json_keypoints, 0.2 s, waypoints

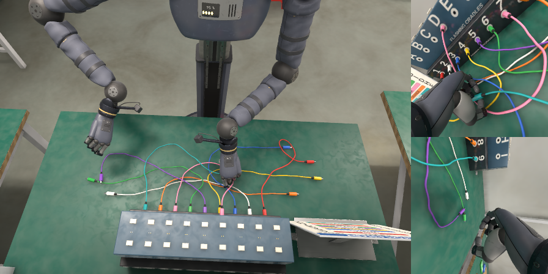R 367 -431 910, 16 -67 -72, 97 24 -1, 10, tips 17 29 106, 18 65 108, 7 43 74, -10 40 66, -21 39 60. L 429 51 800, -4 8 -100, -100 -7 4, 8, tips 17 -30 107, 18 -64 108, 7 -43 72, -10 -42 62, -21 -39 58. Base. Camera 791 -37 1760, -49 1 -87, -2 100 2
{"right": {"points": [348.2, -350.5, 996.3, 353.0, -435.0, 910.0, 381.9, -427.9, 909.8], "thumb": [17.2, 29.2, 106.3], "index": [17.7, 64.6, 108.1], "middle": [6.7, 43.2, 74.2], "ring": [-9.9, 40.3, 65.9], "little": [-21.0, 38.9, 59.5]}, "left": {"points": [434.4, 40.8, 919.0, 415.3, 49.9, 800.1, 443.4, 51.9, 799.1], "thumb": [17.5, -30.1, 107.2], "index": [17.9, -63.5, 107.6], "middle": [6.7, -43.1, 71.9], "ring": [-10.1, -41.6, 61.9], "little": [-21.1, -39.3, 57.6]}, "base": [0.0, 0.0, 0.000]}

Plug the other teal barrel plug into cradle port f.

{"right": {"points": [348.2, -350.6, 996.4, 353.0, -435.1, 910.0, 381.9, -428.0, 909.8], "thumb": [17.1, 29.0, 107.1], "middle": [6.6, 43.3, 74.3], "ring": [-9.9, 40.0, 65.1], "little": [-20.8, 39.2, 59.6]}, "left": {"points": [434.4, 40.7, 919.0, 414.1, 49.8, 800.1, 444.5, 51.9, 799.0], "thumb": [17.4, -28.8, 106.2], "index": [17.5, -65.4, 108.0], "middle": [6.6, -43.0, 73.7], "ring": [-10.1, -41.7, 63.2], "little": [-20.7, -39.5, 59.5]}, "base": [0.2, 0.0, 0.001]}
